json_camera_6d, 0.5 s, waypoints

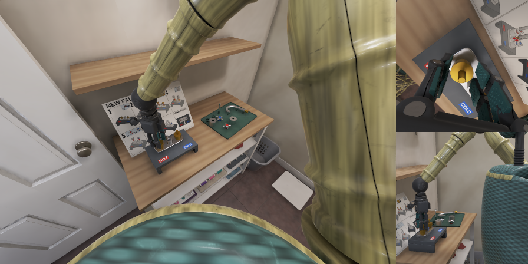R -192 42 639, 0 70 71, 24 -69 68, 43. Base. Head 3 46. Camera 616, 0 -70 -72
{"arm": {"position": [-0.192, 0.042, 0.639], "rotation": [-0.971, -0.170, 0.170, 0.240, -0.690, 0.682], "gripper": 0.043}, "base": [0.000, 0.000, 0.000], "head": [0.051, 0.798]}

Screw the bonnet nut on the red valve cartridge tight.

{"arm": {"position": [-0.193, 0.043, 0.640], "rotation": [-0.998, -0.051, 0.049, 0.071, -0.708, 0.702], "gripper": 0.046}, "base": [0.000, 0.000, 0.000], "head": [0.052, 0.797]}
